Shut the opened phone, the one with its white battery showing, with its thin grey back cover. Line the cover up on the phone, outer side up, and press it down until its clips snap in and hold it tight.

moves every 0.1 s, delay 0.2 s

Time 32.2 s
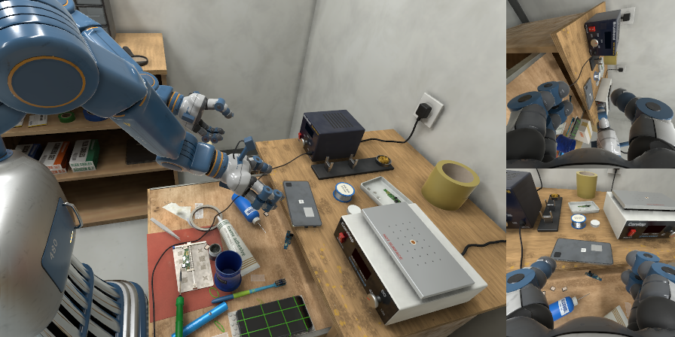C542 R518618372591542506509497400086t500445616i515553617m485553617e446533327 L488614424593534491534406497050t500537616i515465617m485465618e376563462

R500500500
hold
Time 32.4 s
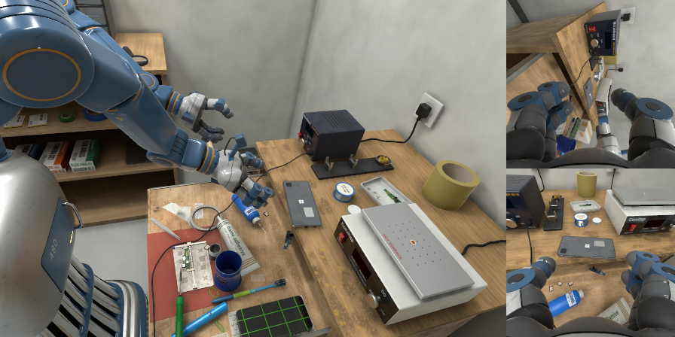C542 R514617373591542506507500400086t500445616i515553617m485553617e446532328 L488614424593534491534406497050t500537616i515465617m485465618e376563462

hold
hold
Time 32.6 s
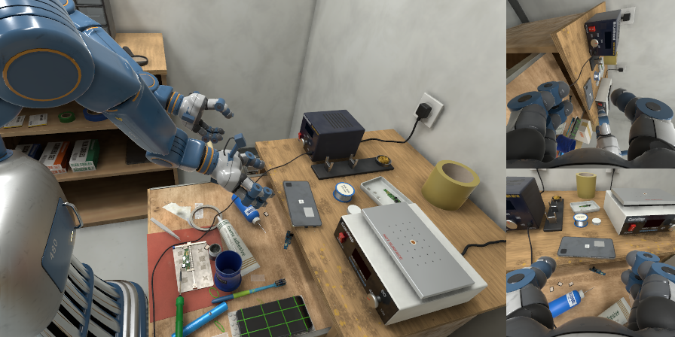C542 R515617373591542506507500400086t500445616i515553617m485553617e446532328 L488614424593534491534406497050t500537616i515465617m485465618e376562462

hold
hold
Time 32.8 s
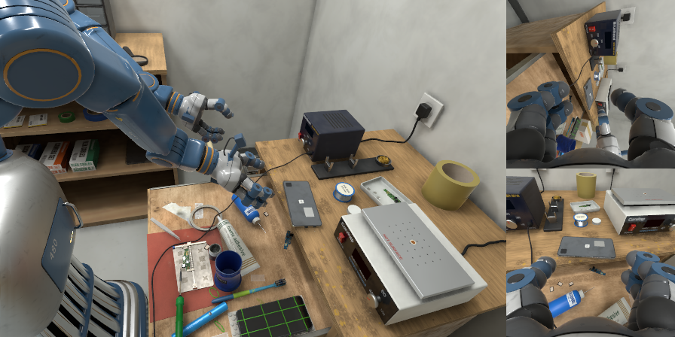C542 R514617373591542506507500400086t500445616i515553617m485553617e446532328 L488614424593534491534406497050t500537616i515465617m485465618e376562462

hold
hold
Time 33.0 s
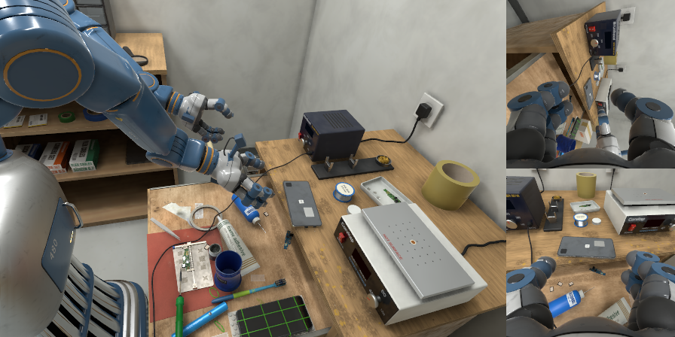C542 R515617373591542506507500400086t500445616i515553617m485553617e446532328 L488614424593534491534406497050t500537616i515465617m485465618e376562462

hold
hold
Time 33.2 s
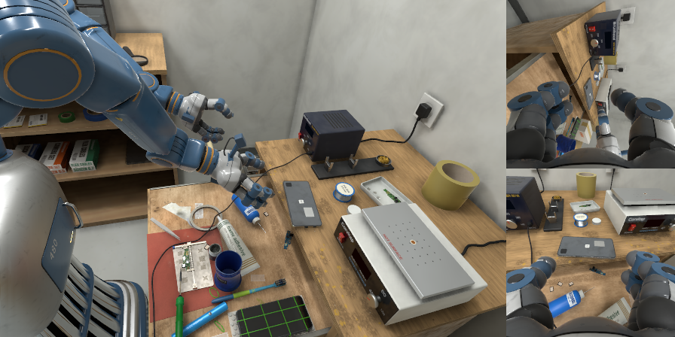C542 R515617373591542506507500400086t500445616i515553617m485553617e446532328 L488614424593534491534406497050t500537616i515465617m485465618e376562462

done
